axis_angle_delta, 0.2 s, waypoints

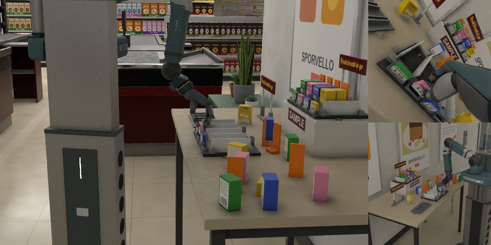R 45 -416 912, -22 -6 -97, 25 -97 0, 8, tips 15 33 124, 21 57 126, 4 57 125. Base. Camera -1693 -635 1348, 96 16 -24, 16 -99 1

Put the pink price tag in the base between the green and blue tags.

position: 0.0 0.1 -0.9; rotation: -0.48 0.44 0.76 0.6; gripper: 0.0; thumb: 0.0 0.5 -0.1; index: 0.0 -0.4 -0.1; middle: 0.0 -0.2 -0.1
base: 0.0 0.0 0.0
